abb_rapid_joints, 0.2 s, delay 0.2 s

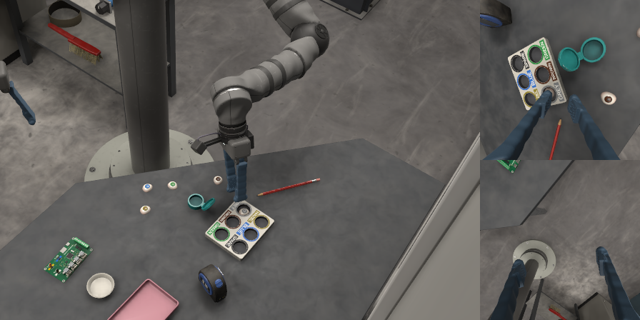R joints 90 57 -85 105 130 -116 76, 510 -307 995, 0 0 -100, 19 -98 0, 124. L joints 50 36 -56 97 75 -109 8, 621 228 847, 37 8 -93, -89 -26 -38, 30. Camera 1432 63 2048, -60 12 -79, 10 99 7
T_ROB_R: MoveAbsJ [89.9,57.3,-85.3,105.2,129.7,-115.9,75.7], vmax, fine, tool0;
T_ROB_R: g_MoveTo 124.0;
T_ROB_L: MoveAbsJ [50.2,36.3,-55.5,97.4,75.4,-108.8,7.9], vmax, fine, tool0;
T_ROB_L: g_MoveTo 29.7;

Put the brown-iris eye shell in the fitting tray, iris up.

T_ROB_L: MoveAbsJ [55.1,33.4,-58.5,93.8,100.4,-123.5,27.8], vmax, fine, tool0;
T_ROB_L: g_MoveTo 32.7;
